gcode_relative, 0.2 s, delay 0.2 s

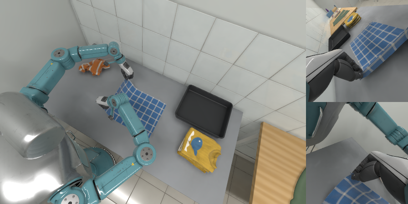R 401 118 899, -5 12 -99, -40 91 13, 0, tips 13 39 125, 17 52 126, 3 49 125. L 639 224 899, -6 13 -99, -39 91 14, 0, tips 14 -37 125, 20 -49 125, 4 -49 124. Base. Camera 346 -328 1692, 35 32 -88, 77 -64 7

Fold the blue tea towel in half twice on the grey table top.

T2 G91 G1 X0.0 Y-0.2 Z0.6
M100 (base) 0.4 -1.7 0.0
